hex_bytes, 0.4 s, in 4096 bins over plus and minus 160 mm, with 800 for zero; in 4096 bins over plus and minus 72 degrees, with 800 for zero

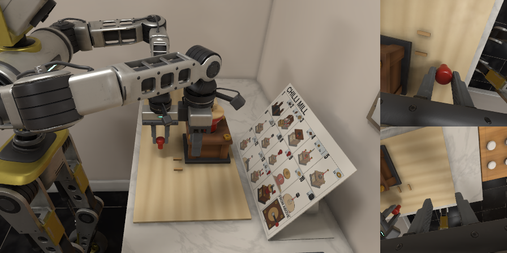R 38 447 547, 0 100 0, 7 0 -100, 42. L -63 605 758, 0 100 0, -100 0 -8, 28. Camera 706, 3 58 81, 100 -6 0

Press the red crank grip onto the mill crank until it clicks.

8008008008008008009EF70E6A8337800800800FFF
